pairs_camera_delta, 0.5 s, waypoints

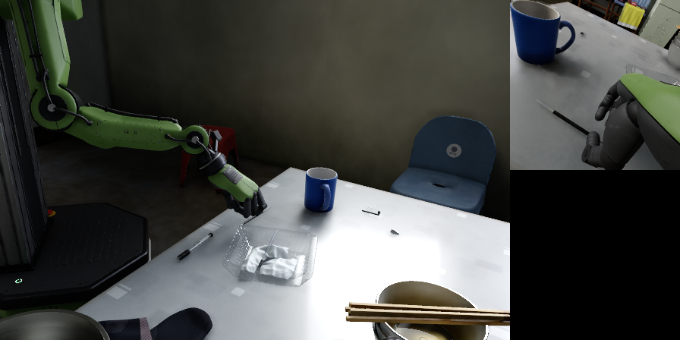R -22 106 1040, 8 82 57, 88 21 -43, 9, tips 18 30 107, 18 65 108, 6 43 74, -10 40 66. Camera 973, 3 -92 -39

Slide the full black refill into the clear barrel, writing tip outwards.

position x=+1 y=+25 z=+12 rotation rx=+1.1 ry=+0.3 rz=-0.9 grip=+1 thumb thumb_x=+0 thumb_y=+0 thumb_z=+0 index index_x=+0 index_y=+0 index_z=+0 middle middle_x=+0 middle_y=+0 middle_z=-1 ring ring_x=+0 ring_y=+0 ring_z=+0
